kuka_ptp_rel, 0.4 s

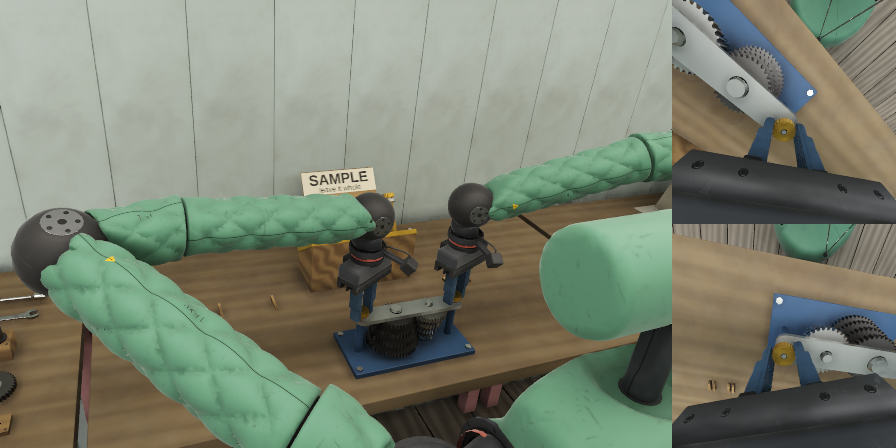R joints 125 41 -114 129 -70 74 57, 562 -100 112, 0 0 -100, -39 92 0, 28. L joints 115 45 -103 130 106 -82 -68, 560 110 113, 0 0 -100, -50 86 0, 29. Torso joints 486. Base. Camera -244 484 768, 83 -32 -47, -33 -94 6

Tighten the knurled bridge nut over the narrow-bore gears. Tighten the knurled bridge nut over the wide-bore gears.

R: PTP_REL {A1 4.38, A2 -1.81, A3 -4.87, A4 -0.03, A5 2.14, A6 -3.68, A7 42.19}
R: GRIP(0.4)
L: PTP_REL {A1 -3.18, A2 0.44, A3 3.59, A4 -0.08, A5 -0.83, A6 -2.43, A7 -45.00}
L: GRIP(0.3)
